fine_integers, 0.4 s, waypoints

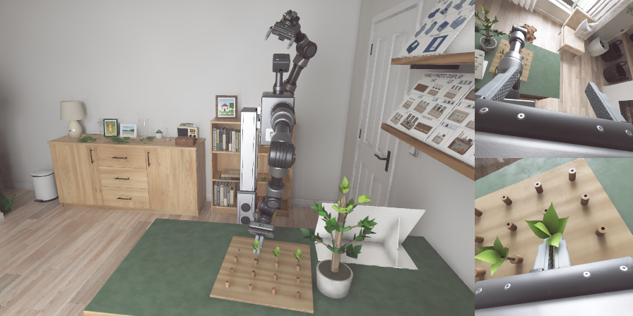R -28 -660 872, -17 -70 -69, -97 23 0, 5. L 29 -176 1753, -32 -74 -59, -93 13 35, 110. Base. Camera -5 -1763 1627, -10 95 -29, 99 10 1
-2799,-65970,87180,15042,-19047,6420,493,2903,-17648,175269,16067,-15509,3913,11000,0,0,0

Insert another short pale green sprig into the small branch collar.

4245,-70827,101034,18910,-20996,3752,0,2923,-17581,175277,16065,-15507,3913,11000,-9,7,3
